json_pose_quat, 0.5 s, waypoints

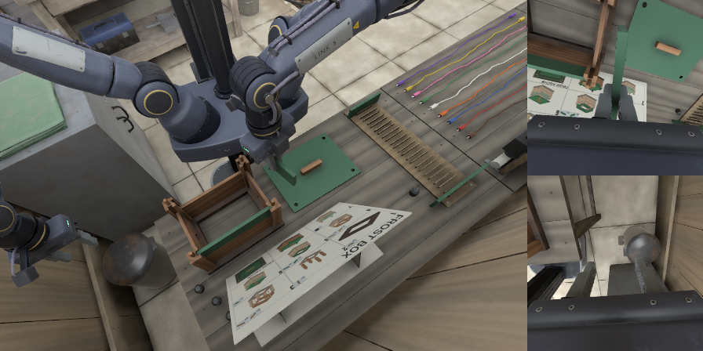R 340 -500 200, 0 0 -100, 17 -99 0, 56. L 363 9 265, 12 6 -99, -35 94 1, 8. Base. Camera 646 -93 777, -46 11 -88, 39 92 -9
{"right": {"position": [0.340, -0.500, 0.200], "rotation": [0.000, 0.996, 0.086, 0.000], "gripper": 0.056}, "left": {"position": [0.363, 0.009, 0.265], "rotation": [0.066, -0.175, 0.982, 0.017], "gripper": 0.008}, "base": [0.000, 0.000, 0.000]}

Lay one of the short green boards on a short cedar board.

{"left": {"position": [0.349, -0.042, 0.236], "rotation": [0.063, -0.083, 0.995, 0.008], "gripper": 0.000}}
